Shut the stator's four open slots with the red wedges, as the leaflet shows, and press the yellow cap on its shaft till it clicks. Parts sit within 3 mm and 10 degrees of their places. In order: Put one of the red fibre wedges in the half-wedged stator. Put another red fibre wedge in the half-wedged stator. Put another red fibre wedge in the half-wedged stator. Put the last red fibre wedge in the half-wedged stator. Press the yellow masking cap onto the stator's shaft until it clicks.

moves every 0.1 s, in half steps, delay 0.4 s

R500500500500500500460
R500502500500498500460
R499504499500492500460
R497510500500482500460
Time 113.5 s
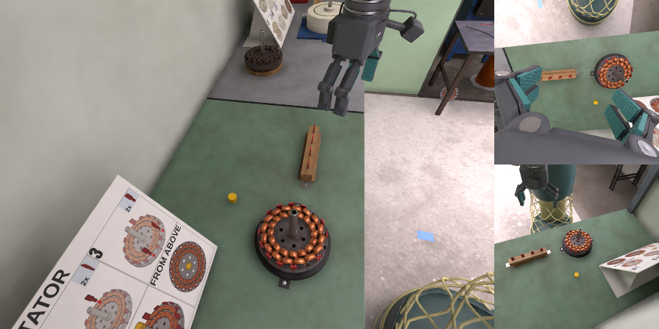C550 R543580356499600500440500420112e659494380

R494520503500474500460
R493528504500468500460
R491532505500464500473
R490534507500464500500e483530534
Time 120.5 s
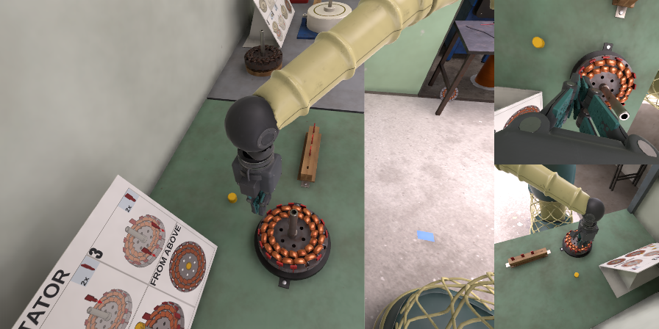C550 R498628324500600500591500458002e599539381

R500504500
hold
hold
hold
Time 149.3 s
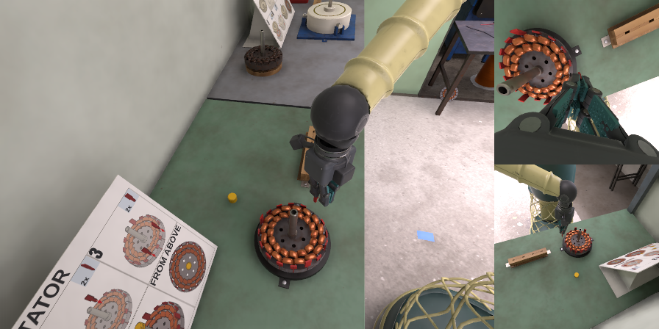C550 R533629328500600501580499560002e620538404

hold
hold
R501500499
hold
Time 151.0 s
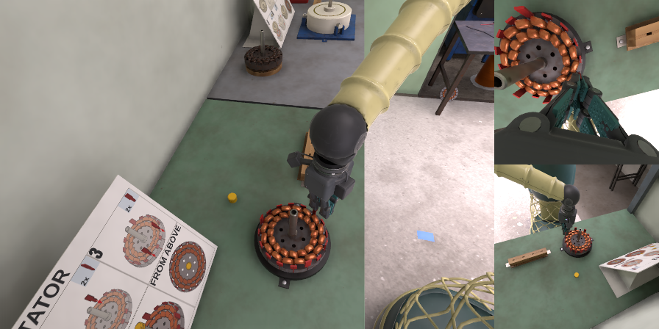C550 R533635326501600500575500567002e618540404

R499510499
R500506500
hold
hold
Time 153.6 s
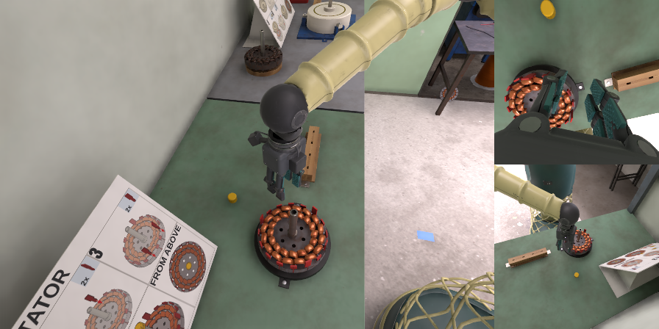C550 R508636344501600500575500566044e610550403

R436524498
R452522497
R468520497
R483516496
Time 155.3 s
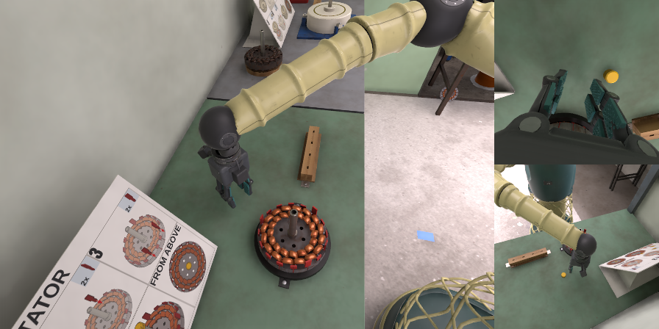C550 R484646348500600500575500566044e594563393

hold
R500500500
hold
hold
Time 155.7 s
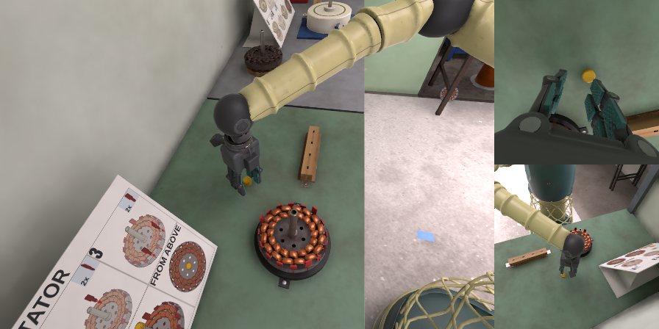C550 R489646357500600500575500566044e599562399

hold
R503506506
R506514513
R506520513
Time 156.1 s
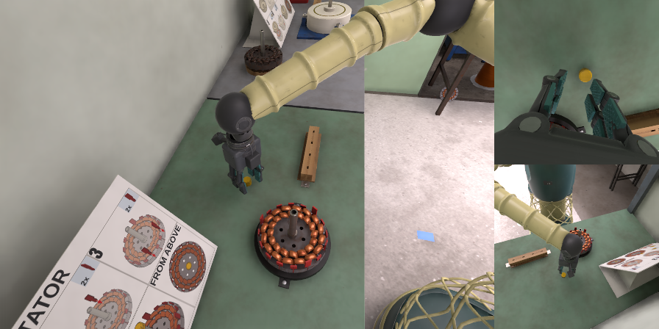C550 R490646357500600500575500566044e599562399

R505522509
R503522503
R501518501
R500512500
R500506500e501510504
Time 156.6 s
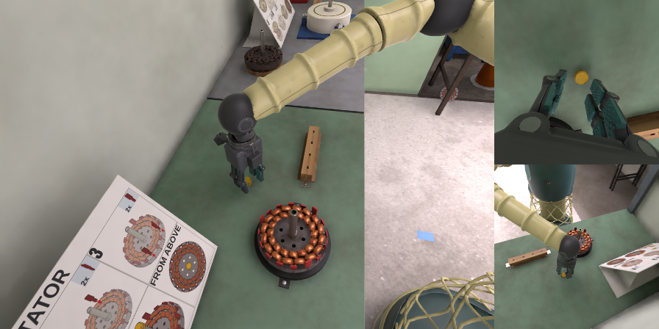C550 R491650359500600500575500566044e600563401

hold
hold
hold
R500500497500500500460
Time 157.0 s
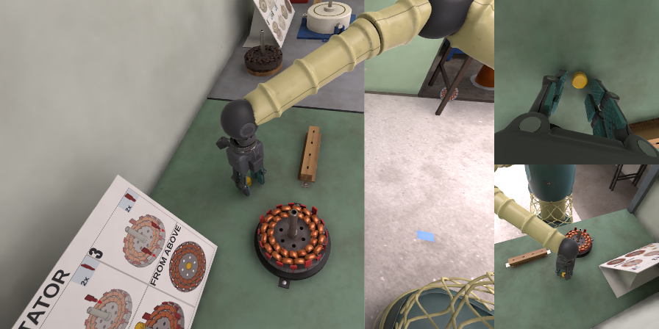C550 R491653360500600500575500566044e600565401

R500500497500500500460
R500500500500500500460
R500498500500500500472
hold
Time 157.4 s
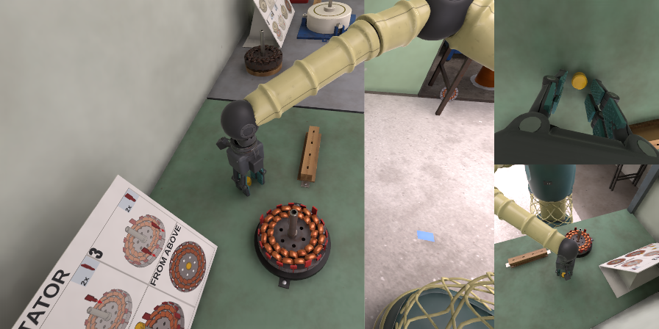C550 R491653360500600500575500566044e600565401

hold
hold
hold
R500492500
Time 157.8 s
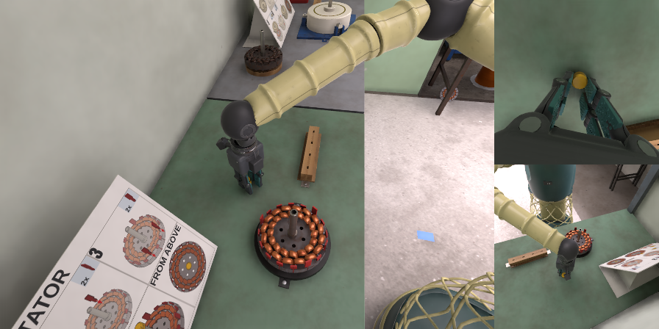C550 R491653360500600500575500566024e600565401

R502480496
R508458485
R517440471
R528432453e516460497
R539432438
R543434431
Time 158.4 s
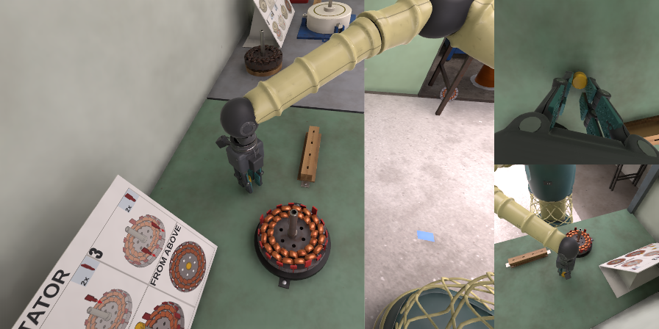C550 R492649358500600500575500566024e601562401

R544430426
R545430424e515452484
R545432427e515458484
R543434429e515456481
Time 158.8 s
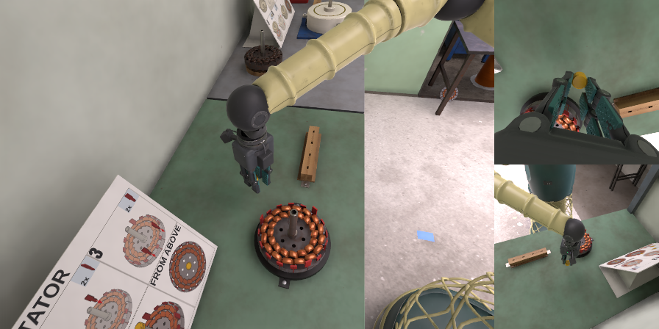C550 R499634346500600501575500566024e605551399

R542432427e514454477
R539432433e511456477
R536434441e512460478
R528446453e511468482
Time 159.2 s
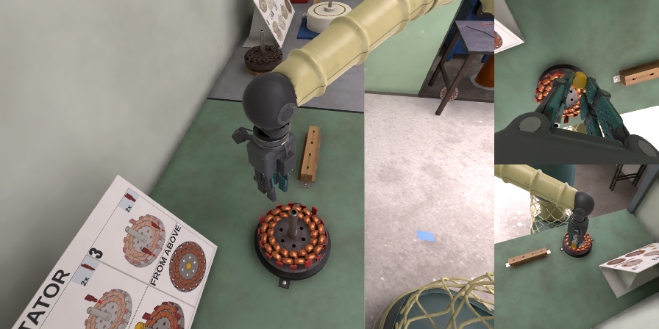C550 R509619330500600500575500566024e608541395

R522466464
R514492477
R506516486
R503534494
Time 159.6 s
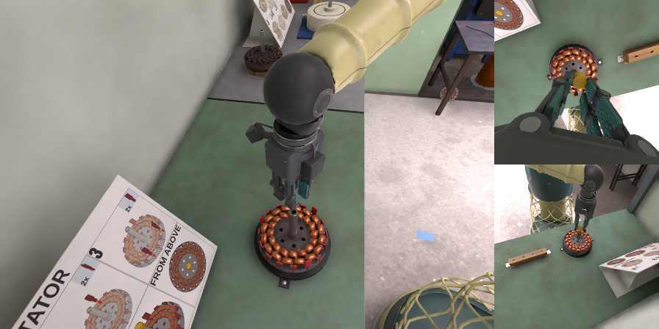C550 R516605317500600500575500566024e611532390

R501544499
R501540499
R500530500e493516507
R499516499
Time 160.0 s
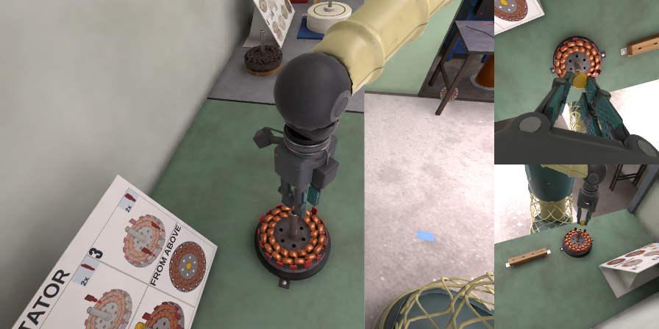C550 R518607313500600500575500566024e611531389

R500508500
hold
hold
hold
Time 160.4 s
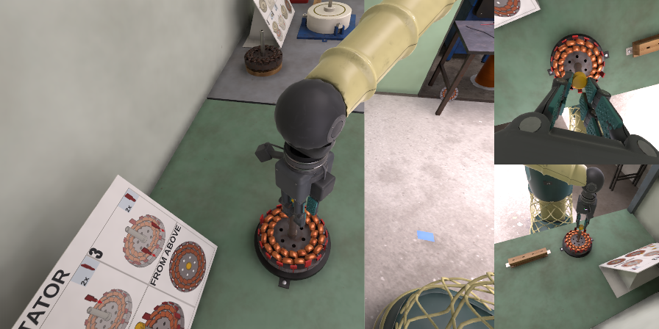C550 R518614313500600500575500566024e609534390

R499504499
R500510497
R501512499
R503510500
R500510500
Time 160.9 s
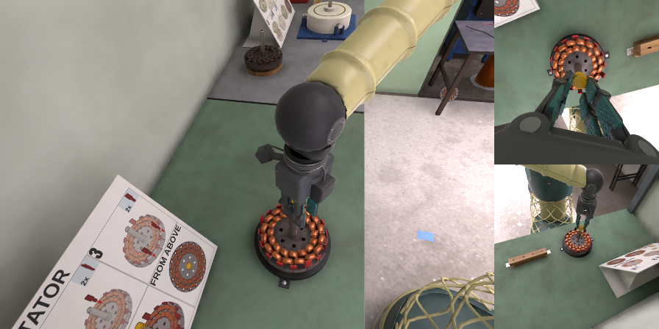C550 R518614313500600500575500566024e609534390

R500514500
R500516500
R499520499
R499518499
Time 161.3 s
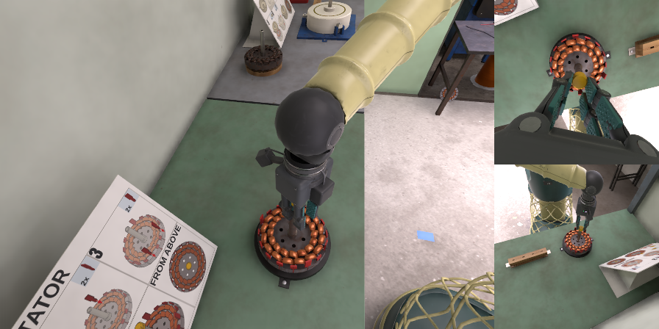C550 R519617313500600500575500566024e608535390

R499522499
R497524500
hold
hold
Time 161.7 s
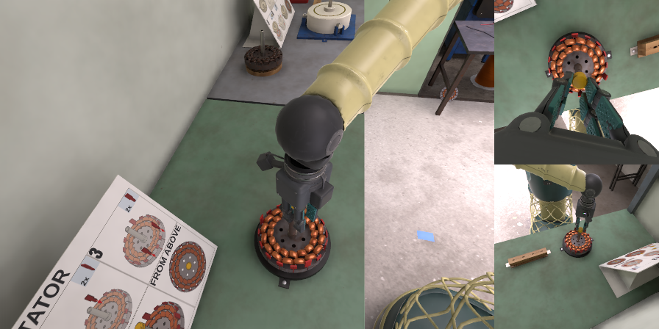C550 R519619313500600500575500566024e608535390

R499516499
hold
hold
R499510499
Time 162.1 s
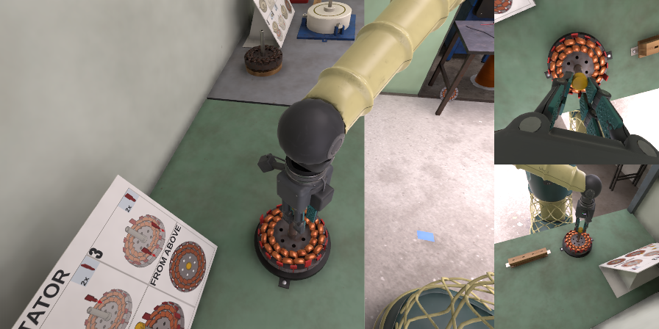C550 R519620313499600501575500566024e608535390

R499502499e498510507
R499498499
R499494499
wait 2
R499494499500500500526
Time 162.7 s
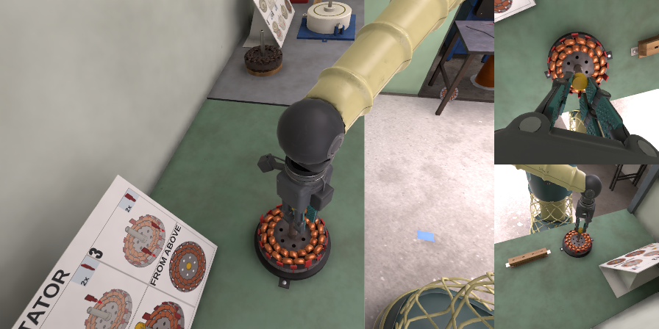C550 R519620313500600501575500566024e608536390

hold
hold
hold
hold
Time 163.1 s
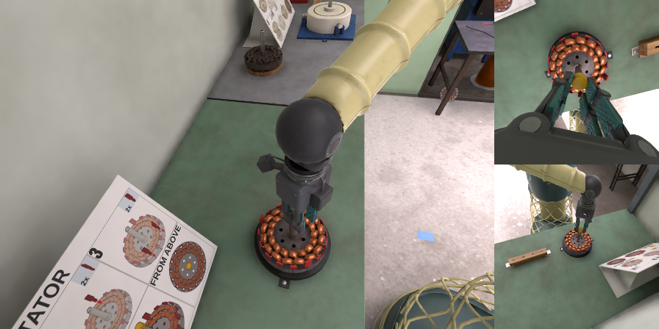C550 R519620313500600500575500566024e607536390

hold
R500494500500500500520
R500482500
R500462500500500500540
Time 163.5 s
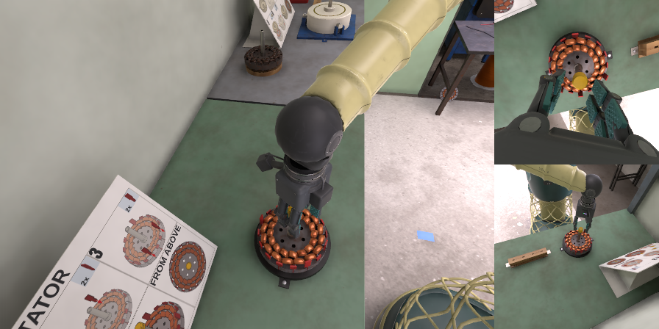C550 R518619313500600500575500566050e608536390

R501440499
R501428499500500500540e517476495
R500428500500500500540e514480495
R500444500500500500537e512482495
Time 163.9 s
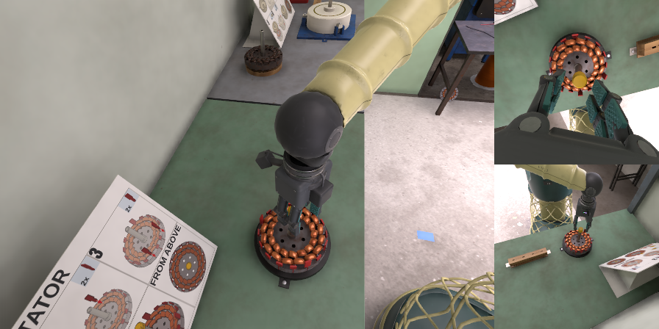C550 R518615313500600500575500566050e609534390

R500464500
R499482499
hold
R500500500
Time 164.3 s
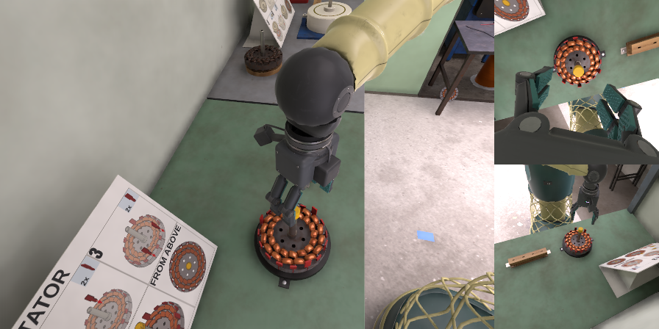C550 R519601313500600500575500566100e612529389

hold
hold
hold
hold
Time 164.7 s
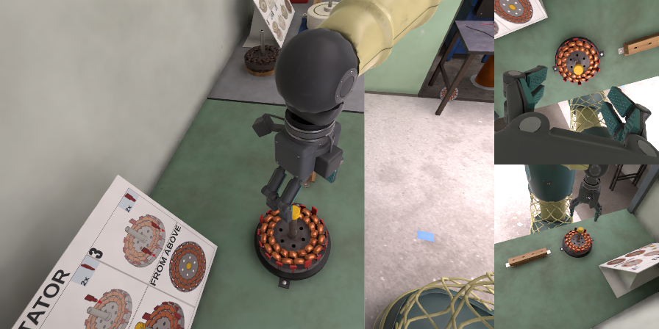C550 R518598313500600500575500566100e613528388

hold
hold
hold
hold
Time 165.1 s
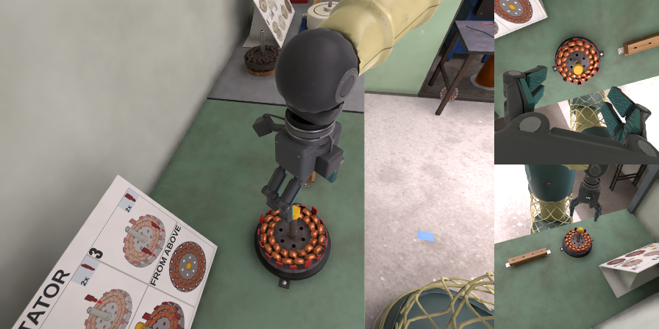C550 R519598313500600500575500566100e613528388

hold
hold
hold
hold
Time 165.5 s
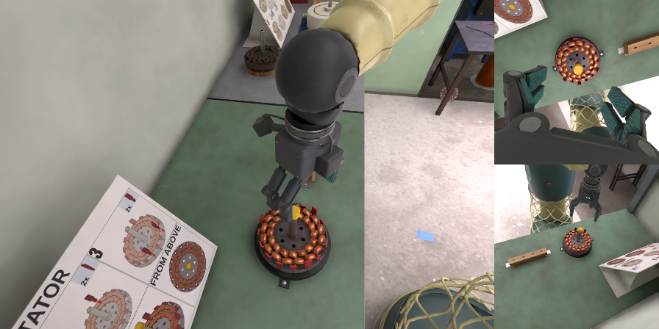C550 R519598313500600500575500566100e613528388

done
